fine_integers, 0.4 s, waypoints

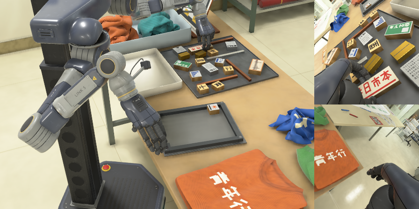R 302 -439 266, 0 0 -100, 82 -57 0, 96, tips 15 -12 123, 21 106 124, 4 106 125, -13 107 122, -28 104 102. L 392 534 31, 0 0 -100, -51 86 0, 35, tips 15 -21 124, 23 -72 126, 6 -72 125, -10 -41 58, -21 -40 53. Base. Camera 497 -1331 1063, -15 79 -60, 99 16 -4
30239,-43898,26623,-27831,-14517,-15,9600,1496,-1205,12306,2110,10567,12423,395,10635,12532,-1254,10671,12162,-2815,10438,10222,39227,53382,3120,8275,-30264,-28,3513,1498,-2145,12412,2346,-7152,12553,601,-7165,12492,-959,-4105,5812,-2115,-4005,5300,0,0,0

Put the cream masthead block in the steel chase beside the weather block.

30214,-43871,26645,-27838,-14524,13,9600,1492,-1200,12307,2112,10562,12425,393,10631,12533,-1256,10666,12164,-2816,10434,10224,39850,49431,9120,9731,-29854,34,2059,1610,-3698,12063,2261,-6299,12394,600,-6471,12295,-1059,-4232,5644,-2109,-4093,5186,45,19,-5
